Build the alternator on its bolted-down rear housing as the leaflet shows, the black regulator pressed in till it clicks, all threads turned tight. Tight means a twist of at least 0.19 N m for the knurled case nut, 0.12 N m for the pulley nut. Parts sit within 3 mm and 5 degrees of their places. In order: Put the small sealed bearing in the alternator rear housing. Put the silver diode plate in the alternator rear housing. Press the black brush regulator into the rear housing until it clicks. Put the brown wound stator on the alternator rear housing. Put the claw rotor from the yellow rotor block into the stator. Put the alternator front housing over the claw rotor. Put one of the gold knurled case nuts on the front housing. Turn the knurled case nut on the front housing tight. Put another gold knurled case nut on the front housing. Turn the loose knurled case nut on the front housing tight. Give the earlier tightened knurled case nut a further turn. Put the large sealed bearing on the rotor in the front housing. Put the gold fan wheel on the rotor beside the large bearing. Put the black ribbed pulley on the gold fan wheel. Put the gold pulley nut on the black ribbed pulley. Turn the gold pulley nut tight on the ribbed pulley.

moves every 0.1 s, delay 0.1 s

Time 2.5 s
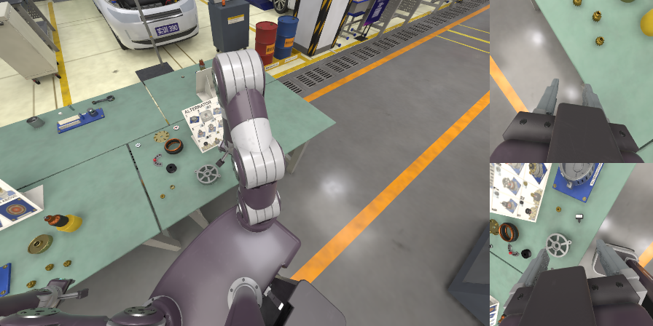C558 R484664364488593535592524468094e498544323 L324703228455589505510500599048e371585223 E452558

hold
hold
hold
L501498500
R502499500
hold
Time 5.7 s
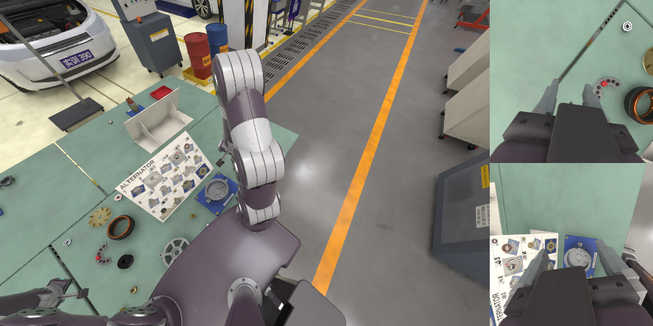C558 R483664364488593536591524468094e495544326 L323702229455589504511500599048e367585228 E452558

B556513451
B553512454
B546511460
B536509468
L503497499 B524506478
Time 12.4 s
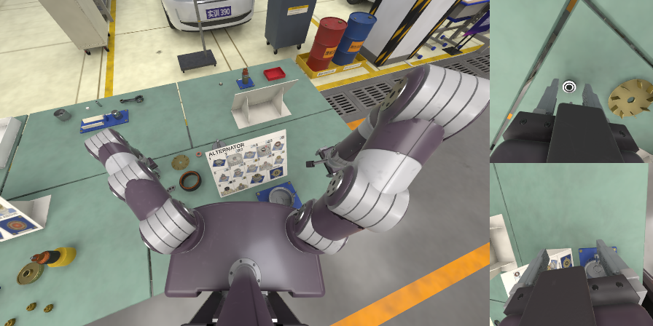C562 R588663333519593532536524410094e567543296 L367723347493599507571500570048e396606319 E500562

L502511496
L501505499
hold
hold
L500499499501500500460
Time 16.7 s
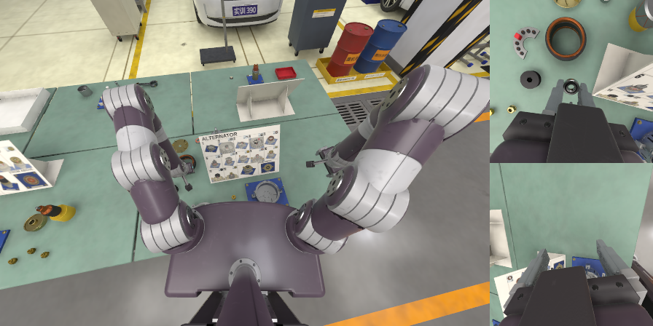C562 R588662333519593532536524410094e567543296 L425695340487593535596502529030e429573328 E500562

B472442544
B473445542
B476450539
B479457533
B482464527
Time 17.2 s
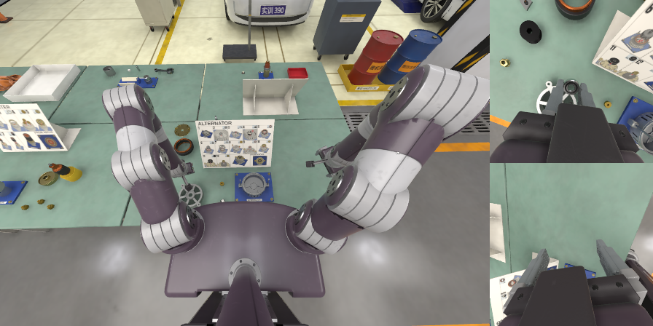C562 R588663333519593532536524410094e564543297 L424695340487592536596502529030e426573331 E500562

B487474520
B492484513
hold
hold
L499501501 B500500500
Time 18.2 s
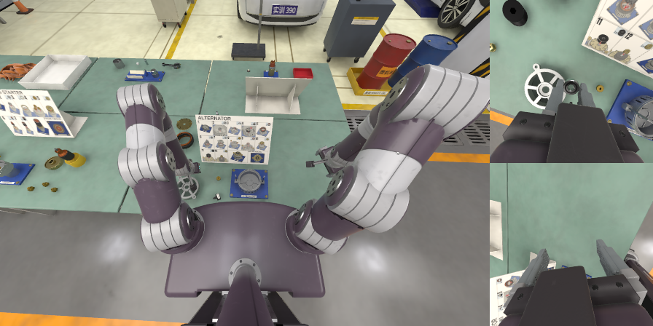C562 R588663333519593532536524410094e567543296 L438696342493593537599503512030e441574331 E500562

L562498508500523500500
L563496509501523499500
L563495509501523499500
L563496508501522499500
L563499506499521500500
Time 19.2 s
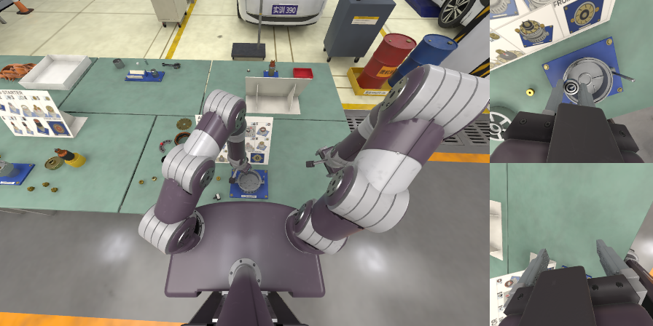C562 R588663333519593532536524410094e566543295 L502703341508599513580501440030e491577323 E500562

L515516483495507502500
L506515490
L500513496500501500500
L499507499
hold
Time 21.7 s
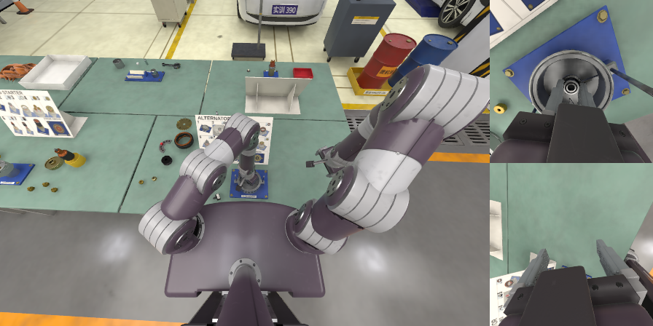C562 R588663333519593532536524410094e566543296 L506722337508599508576499434030e498596326 E500562

hold
hold
hold
L498500499500500500512
L498499499
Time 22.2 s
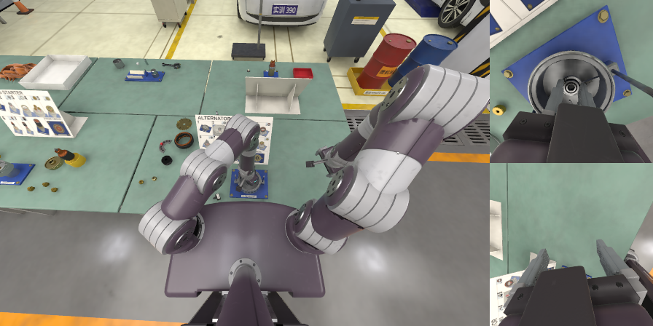C562 R588663333519593532536524410094e566543296 L506723337507599509576500435030e498596326 E500562

L499499499
hold
hold
hold
hold
L499492499
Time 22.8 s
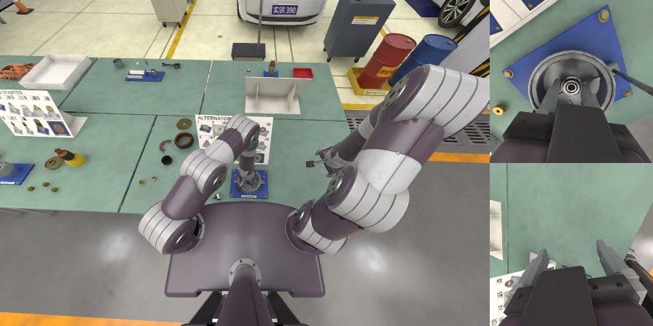C562 R588663333519593532536524410094e566543296 L506723336507599509576500435042e498596325 E500562

L499484499
L499475499
L498471500
L495477505500497499500
L491485512501492499486
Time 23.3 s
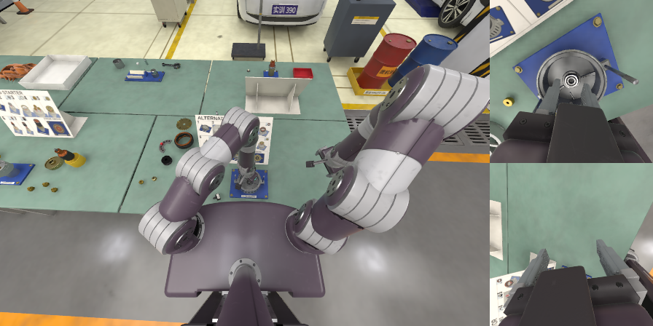C562 R588663333519593532536524410094e566543296 L506712337508599509576500435042e495585324 E500562

L481487523505483496500
L470487532509475493500
L459486533513468490500
L451486529514464488500
Re500500499 L444490520510461489500e459499516
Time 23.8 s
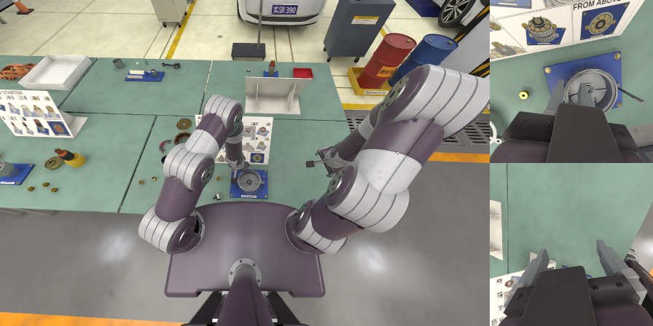C562 R588663333519593532536524410094e566543295 L491705351513595528596495472028e479580330 E500562

L440493512505459490500e457500514
L439497508502459491500e456500510
L439499509500459491500e455501507
L440498511500460491500e456500504
L440498512501462492500e457500501
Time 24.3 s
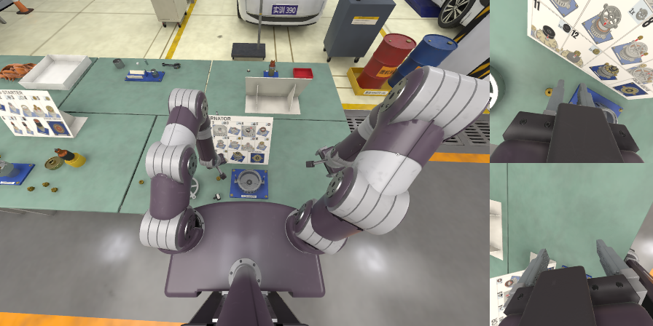C562 R588663333519593532536524410094e566543295 L459703358504592540587477544028e454580335 E500562

L444498511501467494500e462500499
L450498508501473495500e466499497
L462497505501481497500e476499497
L477498502501489499500e487500498
L489499501500494500500e494499499
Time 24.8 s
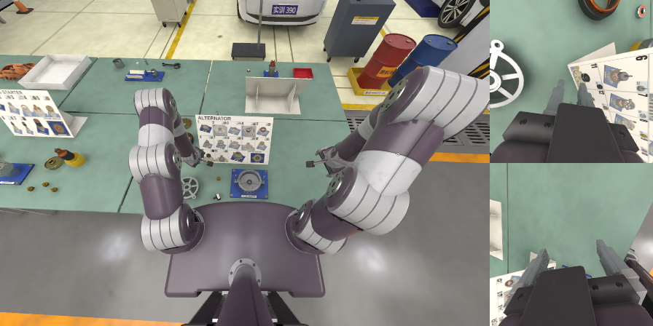C562 R588663333519593532536524410094e567543295 L434702363493591541553469579028e439580334 E500562

Le499501500
hold
hold
hold
hold
hold
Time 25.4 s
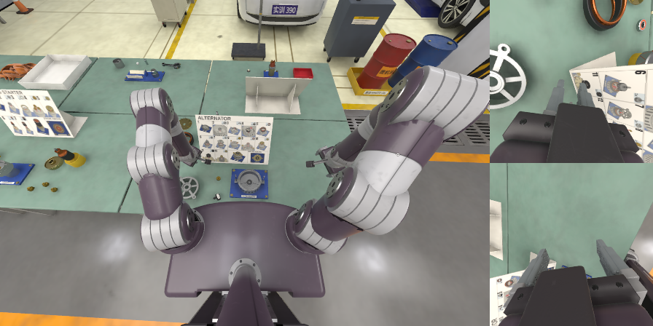C562 R588663333519593532536524410094e566543295 L432702363492591540550469581028e438580334 E500562

L501499499
hold
hold
hold
B501503500
B505512499
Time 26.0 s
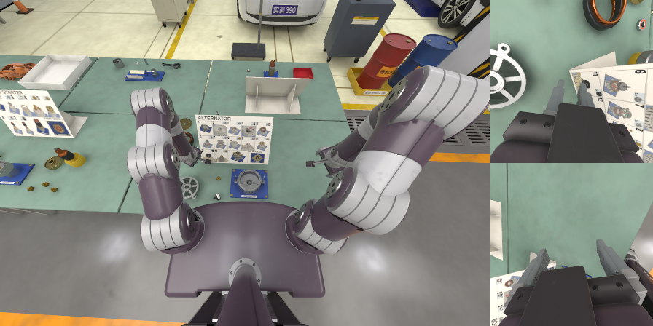C562 R588663333519593532536524410094e566543295 L432701363492591540550469581028e438580334 E500562

B511524498
B517535497
B521544496
B524551496
B525555495
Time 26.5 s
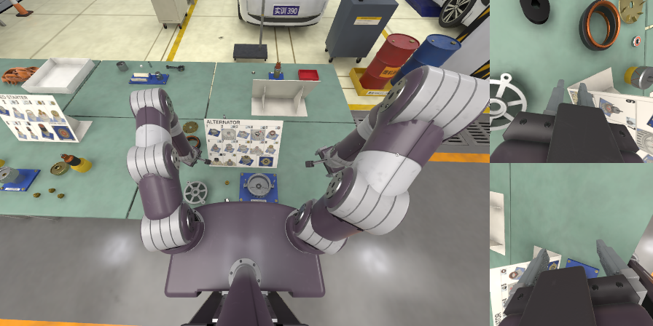C562 R587663333519593532537524410094e566543295 L431702363492591540550469581028e438580334 E500562

B525555495
B524553496
B521546496
B517538497
B512527498
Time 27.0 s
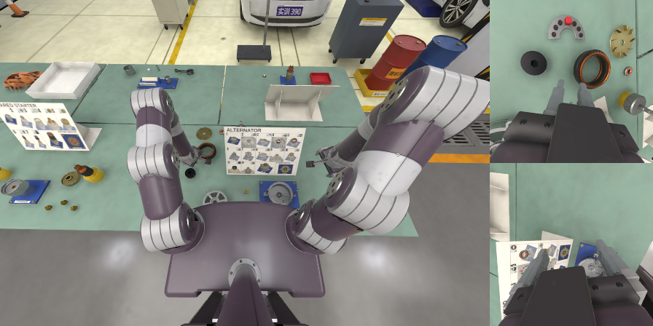C562 R589662332519593532537523410094e568543294 L433702363492591540550469581028e440579333 E500562

B507515499
hold
hold
hold
hold
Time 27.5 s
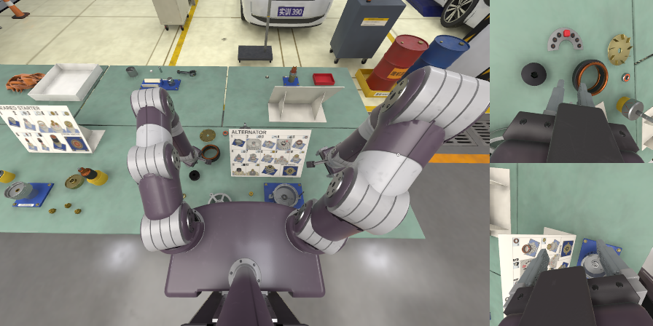C562 R588663333519593532536524410094e565543295 L432701363492591540550469581028e437579334 E500562

hold
L492502505499498499500
L486504510496497499500
L476510518491494498500
L466515525486491496500
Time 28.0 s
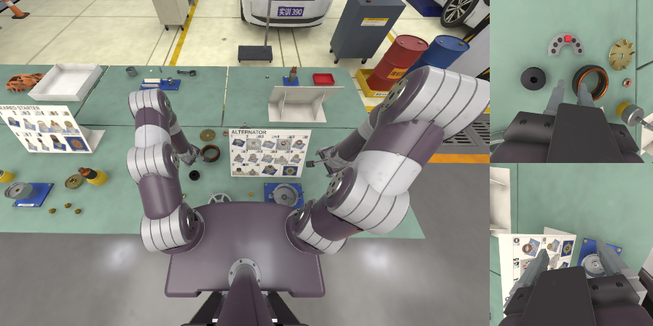C562 R588663333519593532536524410094e566543295 L426704368492594533545474585028e435582335 E500562

L461519528480490494500
L462519527477490492500
L470515519483493494500
L481511511490496497500
L491511504496498499500
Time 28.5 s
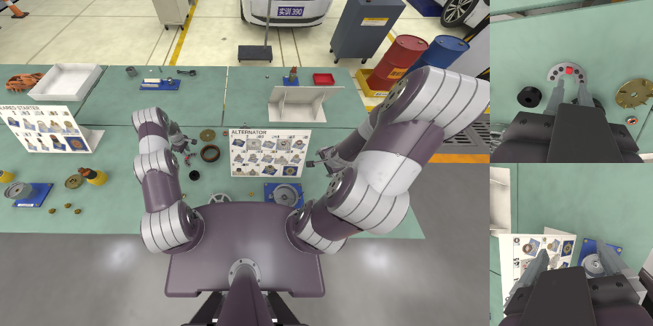C562 R588663332519593532537524410094e567543294 L409714380500600501530499595028e426603337 E500562

L499511500
L501507499
hold
hold
hold
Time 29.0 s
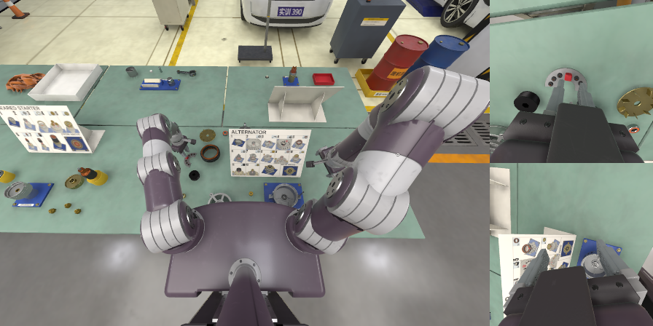C562 R588663333519593532536524410094e567543295 L409717380500600500530500596028e425607337 E500562

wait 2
L500504497
L500509495
L500514495
L500517495
L500514497500500500500
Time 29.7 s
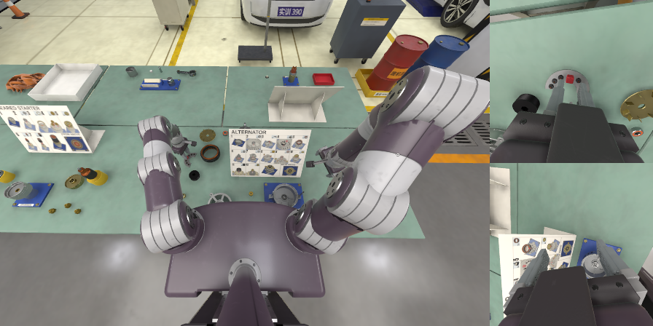C562 R588663333519593532536524410094e566543295 L409722379500600500530500595028e425612337 E500562

L500509498
L500504499
hold
hold
L500500499500500500472
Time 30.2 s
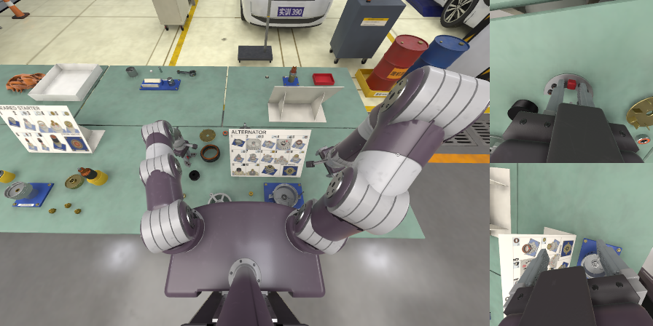C562 R588663333519593532536524410094e566543295 L408726379500600500530500595028e425615337 E500562

hold
hold
hold
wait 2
L500492499
L501482499501500500500
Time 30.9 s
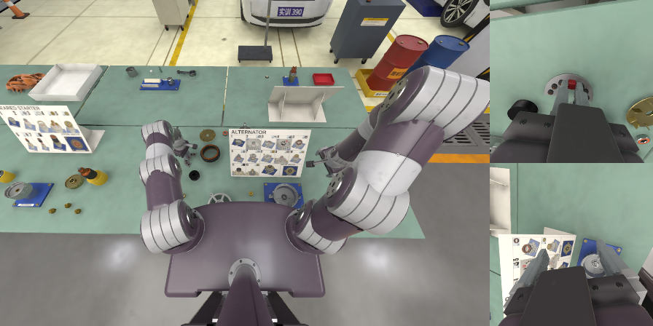C562 R588663333519593532536524410094e566543295 L408725378500600500530500595015e425614337 E500562

L507467499507503503500
L516456495514506506500
L528453490522509508500
L539457486525512509500
L547464480519515507500
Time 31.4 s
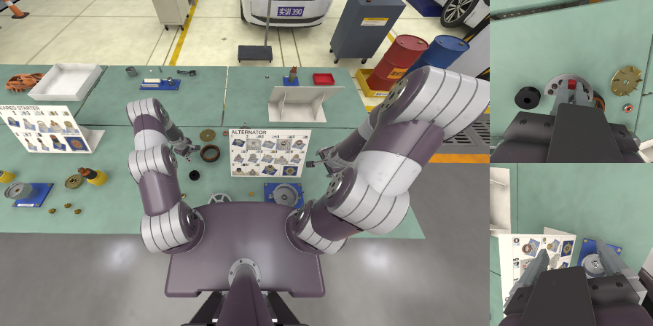C562 R588663333519593532536524410094e566543295 L419704375490594531543476587015e432584335 E500562

L552473477510517504500
L554481475503519502500
L556485473499520501500
L557488473498521501500
L557490475498521501500
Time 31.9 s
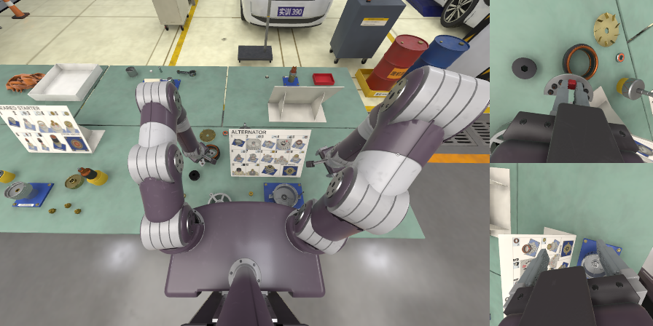C562 R588663333519593532536524410094e566543295 L449693362498591541571473565015e450571331 E500562

L556491478498521501500
L551491482499520501500
L537492487499515500500
L523494491499509500500
L511496496
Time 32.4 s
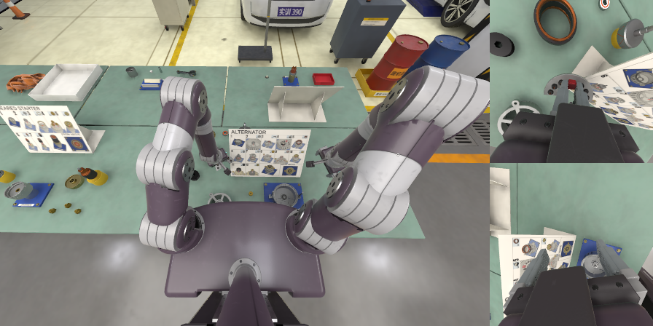C562 R588663333519593532536524410094e566543295 L471689354507592538588476541015e466566326 E500562

hold
hold
hold
hold
hold
B494496500
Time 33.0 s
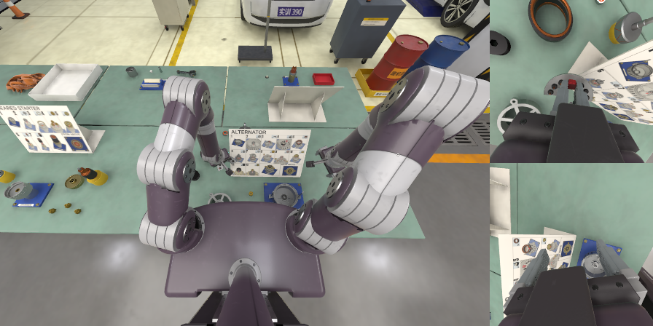C562 R588663333519593532536524410094e566543295 L472689354508592538588476541015e467566326 E500562

B483489500
B472482500
B462475500
B454470500
B451468500
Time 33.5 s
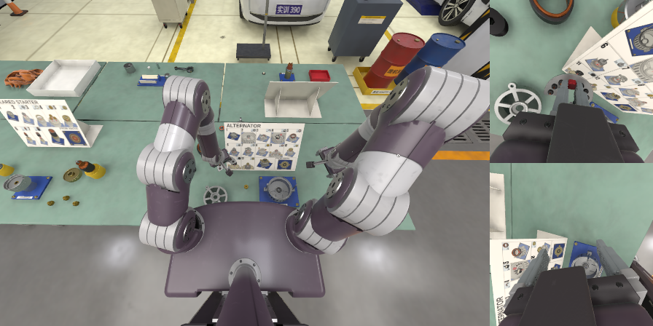C562 R588662332519593532536524410094e567543294 L473689353508592538588476540015e468566325 E500562

B450467500
B451468500
B456471500
B464477500
B474483500
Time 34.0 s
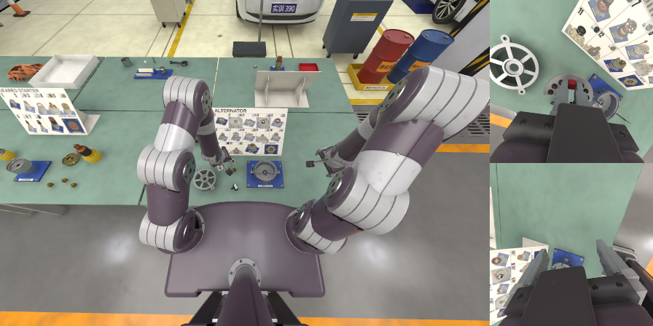C562 R588663333519593532536524410094e564543298 L472688354508592538588476541015e465566329 E500562

B485490500
hold
hold
hold
L500499499
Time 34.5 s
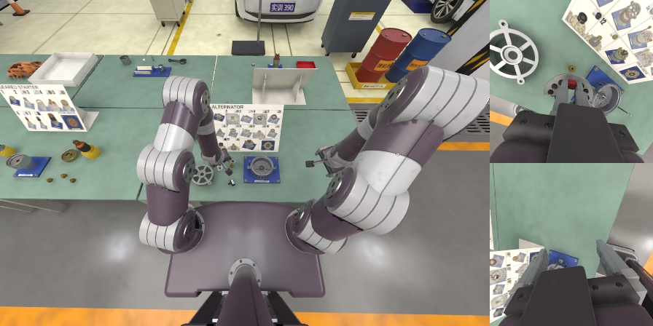C562 R588663333519593532537524410094e567543294 L473689353508592538588476541015e467566325 E500562

hold
hold
hold
hold
hold
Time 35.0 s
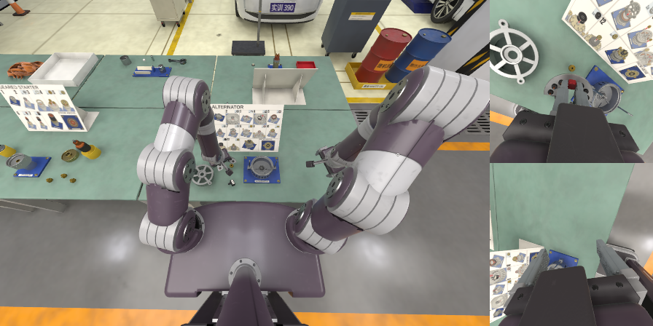C562 R588663333519593532536524410094e566543295 L472689354508592538588476541015e467566326 E500562

hold
L506497500500502500500
L516495503500505500500
L529494511501508500500
L540494518501511500500
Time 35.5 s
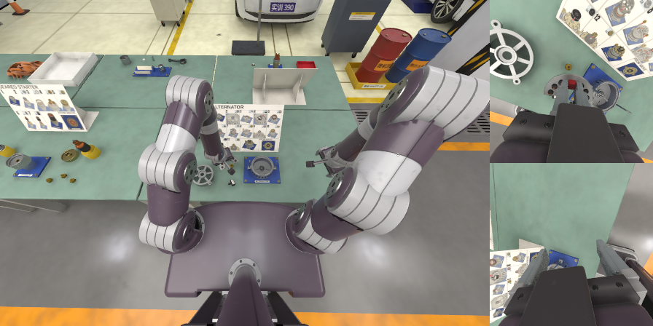C562 R588663333519593532536524410094e566543295 L479687356510592538591476534015e471565325 E500562

L547497524501512500500
L550501528502512499500
L550506529501512500500
L549511527498511502500
L549518520488511506500
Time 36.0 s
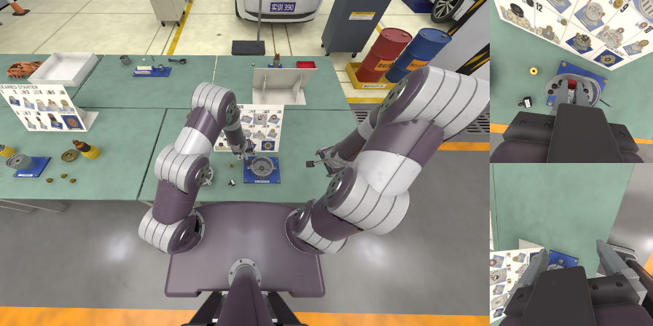C562 R588663333519593532536524410094e566543295 L506690371516593534597478514015e484573325 E500562

L547522511480511511500
L540523497480510513500
L529524486483508510500
L516520481490506506500
L505514483496504502500
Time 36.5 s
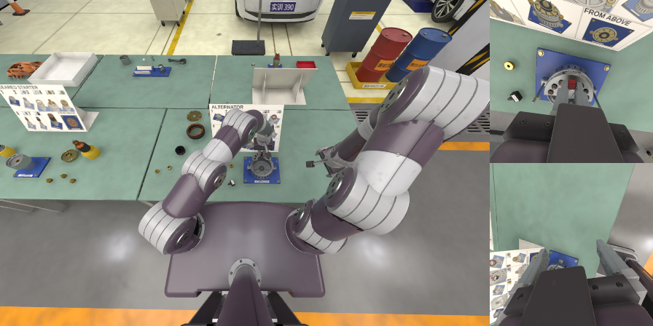C562 R588663332519593532536524410094e565543294 L525703369500600501600500501015e497596327 E500562

L499512490
L498512496
L499507499500500500500
hold
L499499499
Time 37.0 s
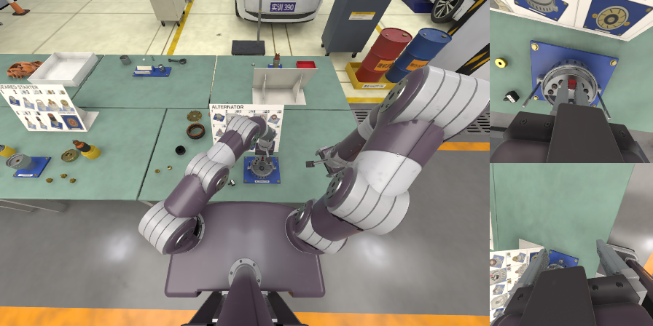C562 R588663333519593532536524410094e566543295 L525708367500600500600500500015e498599327 E500562

hold
hold
hold
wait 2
L500505500
L500512500
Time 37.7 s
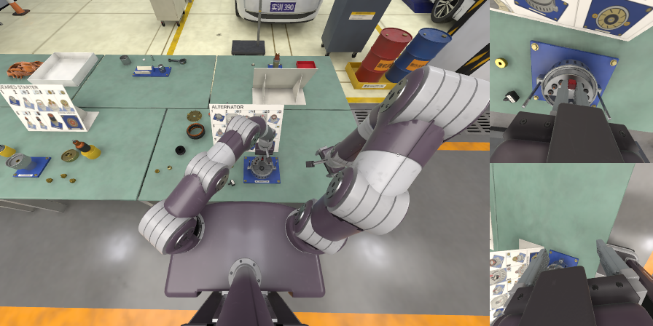C562 R588663333519593532536524410094e566543295 L525708367500600500600500500015e498600327 E500562

L500517500
L500519500
L499517501
L499514500
L499510500
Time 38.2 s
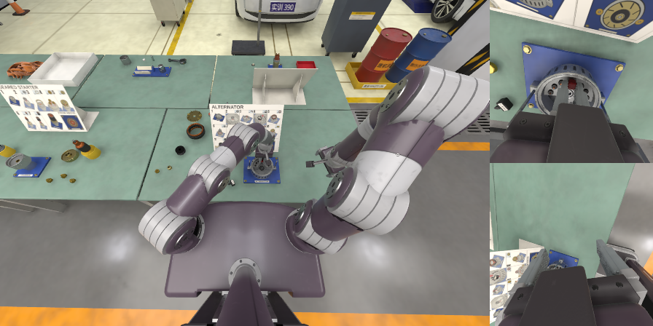C562 R588663333519593532536524410094e566543295 L525718367500600499600500500015e498610328 E500562

L499508500
L499504500
hold
hold
L499499500500501500510
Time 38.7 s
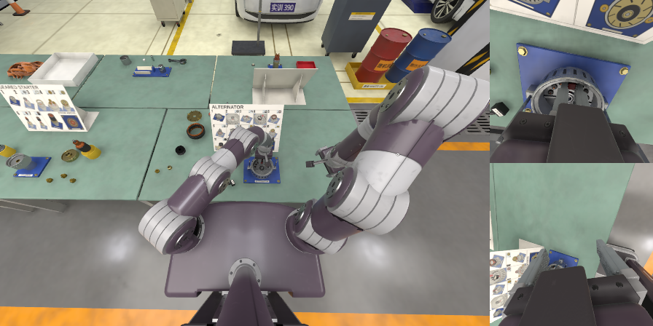C562 R588663333519593532536524410094e566543295 L525721368500600500600500500015e498613328 E500562

L499499500500501500507
hold
L499498499
hold
hold
